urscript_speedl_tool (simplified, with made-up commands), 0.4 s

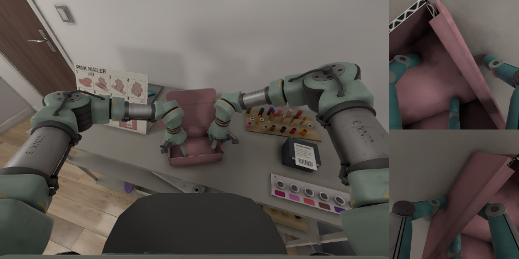R 100 588 421, -8 100 -1, -99 -8 -13, 14, tips 0 -20 144, 10 7 143, -10 7 142. L -79 599 395, 2 100 1, -99 2 -11, 99, tips 0 55 146, 54 -33 147, -47 -27 147. Base. Head 0 49. Camera 616, 0 75 66, 100 0 0

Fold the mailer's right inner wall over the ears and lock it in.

right: speedl(in_tool([0.000, -0.008, -0.001, -0.08, 0.01, 0.00]), a=5)
right: rq_move(254)
right: set_thumb([0.000, 0.014, -0.004])
right: set_index([-0.017, -0.009, -0.008])
right: set_middle([0.015, -0.008, -0.006])
left: speedl(in_tool([0.000, -0.001, 0.000, 0.00, 0.00, 0.00]), a=5)
left: rq_move(72)
left: set_thumb([0.000, 0.000, 0.000])
left: set_index([-0.011, 0.011, -0.001])
left: set_middle([-0.001, -0.001, -0.003])
set_base([0.000, 0.000, 0.000])
set_head([0.00, 0.00])
